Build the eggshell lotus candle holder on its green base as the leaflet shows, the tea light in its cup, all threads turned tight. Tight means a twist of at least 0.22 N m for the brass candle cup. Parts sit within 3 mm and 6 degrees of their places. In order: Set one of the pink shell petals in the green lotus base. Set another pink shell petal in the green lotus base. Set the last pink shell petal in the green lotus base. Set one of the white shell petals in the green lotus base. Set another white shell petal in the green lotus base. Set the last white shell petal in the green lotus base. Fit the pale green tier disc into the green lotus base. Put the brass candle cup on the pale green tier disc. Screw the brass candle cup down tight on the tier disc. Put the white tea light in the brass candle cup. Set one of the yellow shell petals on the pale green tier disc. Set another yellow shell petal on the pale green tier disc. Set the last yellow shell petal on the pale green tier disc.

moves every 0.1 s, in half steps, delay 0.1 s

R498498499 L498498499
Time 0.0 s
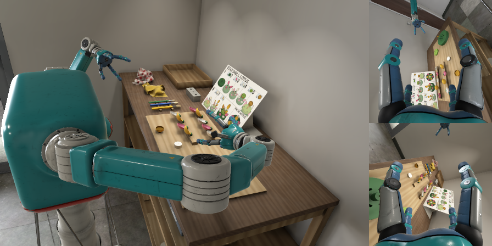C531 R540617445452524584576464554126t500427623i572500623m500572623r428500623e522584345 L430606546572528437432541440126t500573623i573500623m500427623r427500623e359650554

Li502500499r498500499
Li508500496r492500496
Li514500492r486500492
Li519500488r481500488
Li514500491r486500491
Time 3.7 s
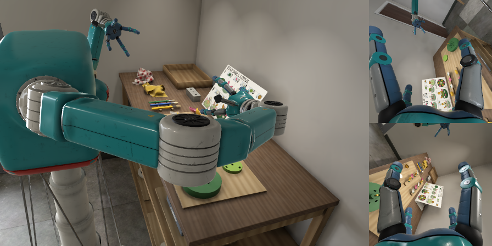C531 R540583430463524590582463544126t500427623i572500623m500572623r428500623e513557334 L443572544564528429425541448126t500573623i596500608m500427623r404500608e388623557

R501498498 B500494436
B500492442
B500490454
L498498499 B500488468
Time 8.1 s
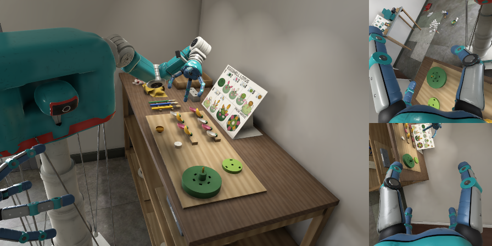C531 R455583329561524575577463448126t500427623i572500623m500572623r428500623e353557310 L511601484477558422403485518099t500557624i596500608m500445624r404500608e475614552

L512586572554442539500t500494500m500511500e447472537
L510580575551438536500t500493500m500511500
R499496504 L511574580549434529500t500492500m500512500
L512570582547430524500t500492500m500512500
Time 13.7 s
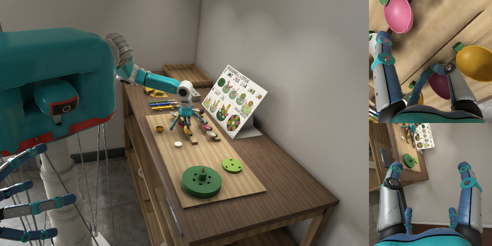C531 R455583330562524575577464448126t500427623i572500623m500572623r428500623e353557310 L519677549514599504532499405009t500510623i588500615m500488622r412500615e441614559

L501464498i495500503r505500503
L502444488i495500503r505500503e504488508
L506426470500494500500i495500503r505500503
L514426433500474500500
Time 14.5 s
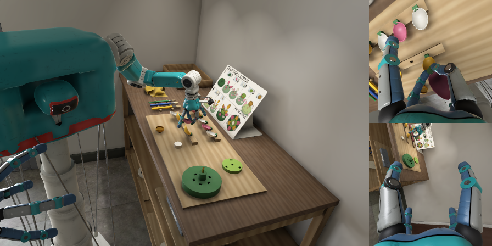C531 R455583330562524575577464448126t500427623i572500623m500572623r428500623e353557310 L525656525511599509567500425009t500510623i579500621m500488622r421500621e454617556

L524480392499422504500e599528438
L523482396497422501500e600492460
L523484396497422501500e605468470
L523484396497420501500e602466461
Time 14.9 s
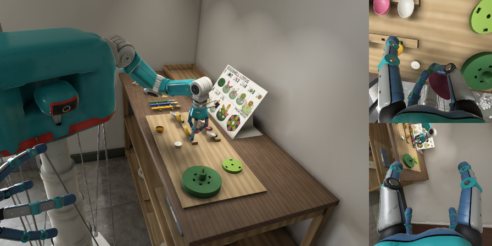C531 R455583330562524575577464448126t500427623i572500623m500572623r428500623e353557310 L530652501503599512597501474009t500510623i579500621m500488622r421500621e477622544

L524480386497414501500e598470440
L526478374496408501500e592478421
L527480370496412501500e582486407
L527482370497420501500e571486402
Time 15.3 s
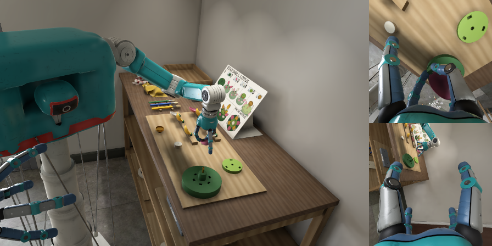C531 R455583330562524575577464448126t500427623i572500623m500572623r428500623e353557310 L535648474494599509592502539009t500510623i579500621m500488622r421500621e499615531

L525504376498434499500e558480410
L524534386496446499500e545478422
L516564423496468499500e527484452
L508584465e504504476
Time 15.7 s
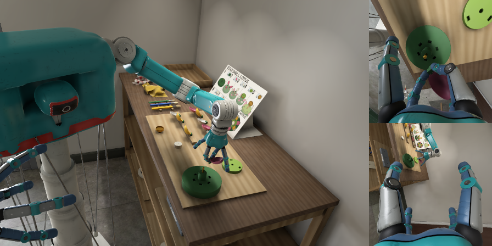C531 R455583329562524575577464448126t500427623i572500623m500572623r428500623e353557310 L541653448491599505565502576009t500510623i579500621m500488622r421500621e513611511

L501576492e491518490
L497554501
L497526503
L499508504
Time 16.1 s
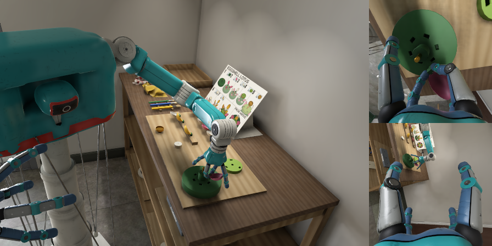C531 R455583330562524575577464448126t500427623i572500623m500572623r428500623e353557310 L541668446491599504564503577009t500510623i579500621m500488622r421500621e512613507

hold
hold
hold
hold
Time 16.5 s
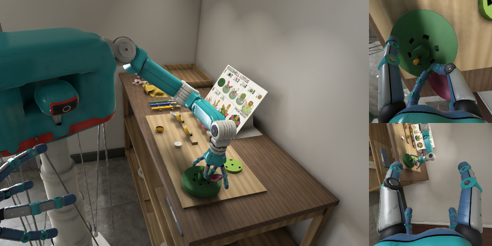C531 R455583330562524575577464448126t500427623i572500623m500572623r428500623e353557310 L541668446491600504564503577009t500510623i579500621m500488622r421500621e512613508

hold
L499500502500498500500
L500504506
L500506506
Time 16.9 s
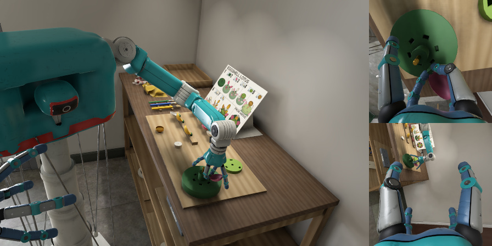C531 R455583330562524575577464448126t500427623i572500623m500572623r428500623e353557310 L541669446491600504563503577009t500510623i579500621m500488622r421500621e512613508

L501506504
L499508502
L498508499
L498506499
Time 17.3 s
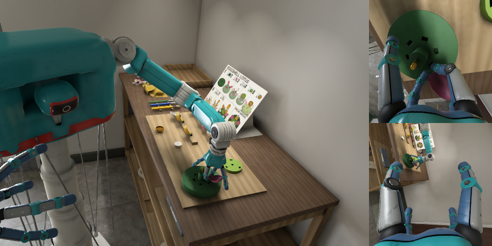C531 R455583330562524575577464448126t500427623i572500623m500572623r428500623e353557310 L542671447491600504563503577009t500510623i579500621m500488622r421500621e511614508

L497506501
L497508501
L499508502
L500506500
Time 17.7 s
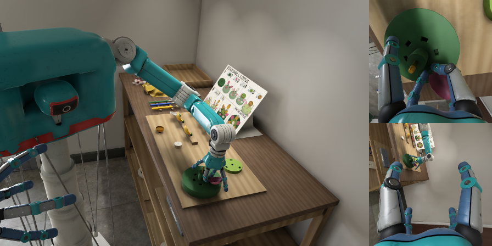C531 R455583330562524575577464448126t500427623i572500623m500572623r428500623e353557310 L541673447491600504563503578009t500510623i579500621m500488622r421500621e511615508

L497506501
L497506501
L497508501
L500506500
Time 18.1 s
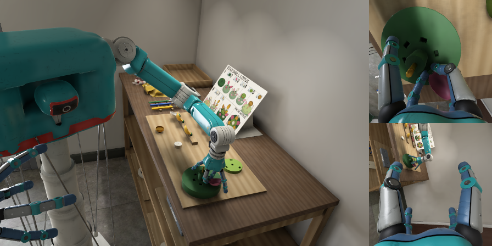C531 R455583330562524575577464448126t500427623i572500623m500572623r428500623e353557310 L541675447491600504563503577009t500510623i579500621m500488622r421500621e511615507

hold
hold
hold
L500500500t500490494m500514492
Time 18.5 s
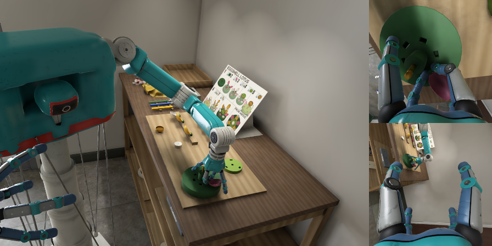C531 R455583330562524575577464448126t500427623i572500623m500572623r428500623e353557310 L542675447491599504563503577009t500510623i579500621m500488622r421500621e510616507

Lt500501500m500501500
Lt500502500m500499500
Lt500503500m500498500
L499498502t500503500m500497500
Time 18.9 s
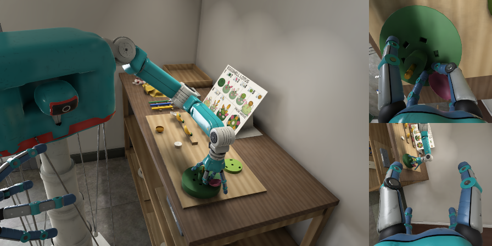C531 R455583330562524575577464448126t500427623i572500623m500572623r428500623e353557310 L541675446491599504563503577013t500512623i579500621m500486623r421500621e510616507

L499492502t500510500i505500497m500492500r495500497
L499472502t500516500i510500494m500488500r490500494
L499448504t500512500i511500493m500491500r489500493
L498416518t500505500i510500493r490500493
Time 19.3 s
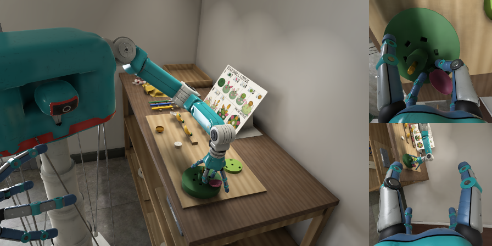C531 R455583330562524575577464448126t500427623i572500623m500572623r428500623e353557310 L542672447491600504563503577033t500524623i585500617m500478623r415500617e511615508

L502396539500502500500i508500494m500498501r492500494e521448545
L506424576500520500500i507500494r493500494e513434574
L508466613502544501500
L509496630502564501500
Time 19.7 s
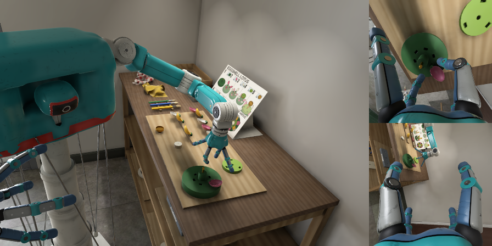C531 R455583329562524575577464448126t500427623i572500623m500572623r428500623e354557310 L542655459492600505571502570039t500526623i594500610m500474623r406500610e514604518

L510512632502578501500i503500497r497500497
L512520633504588499500
L512520633503596499500i503500497
L511520635503600499500i503500497
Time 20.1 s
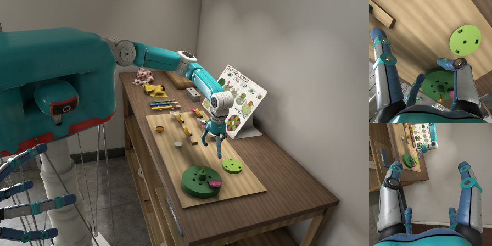C531 R455583330561524575577464448126t500427623i572500623m500572623r428500623e354557310 L545658489497599511599501516039t500526623i594500611m500474623r406500611e508591539

L511518635503602499500
L511518635503602499500
Re500500500 L512518633503598497500e465432535
L511518628501588496500
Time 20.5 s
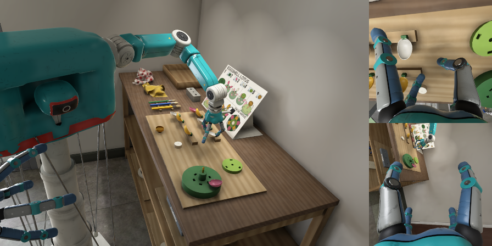C531 R455583330561524575577464448126t500427623i572500623m500572623r428500623e354557310 L548663518507599511582501443039t500526623i593500611m500474623r406500611e500573552

L508520625501576498500
L509522617501564498500
L509526604501550498500
L505530571503530499500
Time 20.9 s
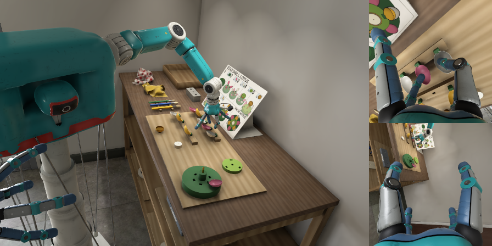C531 R455583330561524575577464448126t500427623i572500623m500572623r428500623e354557310 L551668544513599505541500409039t500526623i593500611m500474623r406500611e493566557

L501536534
L499526508
L497510501500500500500
hold
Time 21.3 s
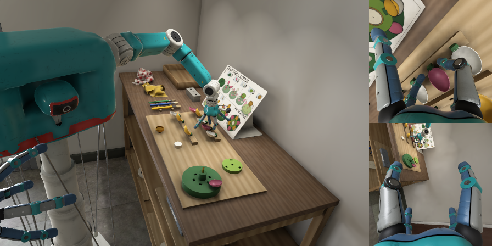C531 R455583330562524575577464448126t500427623i572500623m500572623r428500623e354557310 L552675551514599505533500406039t500526623i593500611m500474623r406500611e490574559

hold
L500498500
hold
hold
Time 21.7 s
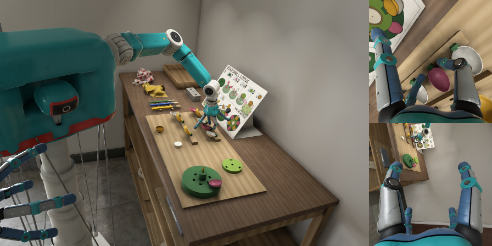C531 R455583330562524575577464448126t500427623i572500623m500572623r428500623e354557310 L551675551514599505533500406039t500526623i593500611m500474623r406500611e490574559

hold
L497506503t500498501m500503500r498500498
L496514505t500496501m500506500
L498516506t500495500
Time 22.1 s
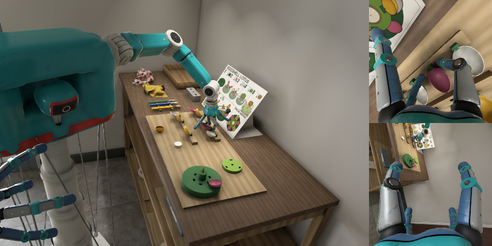C531 R455583330562524575577464448126t500427623i572500623m500572623r428500623e354557310 L551676552514599505534500406037t500525623i593500611m500475624r406500611e490575559

L501512504t500494500m500506500
L499508504t500494500m500506500
L499502502t500495500m500506500
Lt500494500m500506500
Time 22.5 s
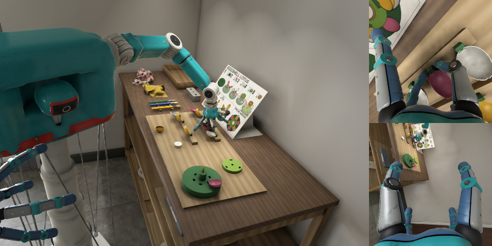C531 R455583330562524575577464448126t500427623i572500623m500572623r428500623e354557310 L551679552514599505533500406023t500518624i593500611m500482624r407500611e490578559

L500498500500498500500t500494500m500506500
Lt500494500m500506500
Lt500494499m500507499
Lt500495497i502500498m500509495
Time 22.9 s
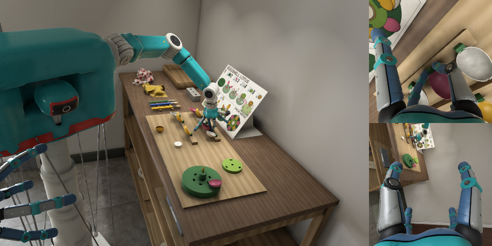C531 R455583330562524575577464448126t500427623i572500623m500572623r428500623e354557310 L551679552514599505534500406012t500512624i593500611m500487625r407500611e490578559

Lt500488492i500500499m500519487r500500499
Lt500481487i498500502m500528479r502500502
Lt500480486i496500503m500528479r504500503
Lt500480487i496500503m500527480r505500503
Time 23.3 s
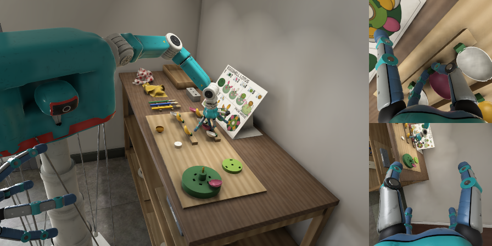C531 R455583330562524575577464448126t500427623i572500623m500572623r428500623e354557310 L551679552514599505534500406009t500511623i591500613m500489623r409500613e490578559

L497492501i496500503r504500503
L498484499t500481488i495500503r506500504
L500472500
L501462498
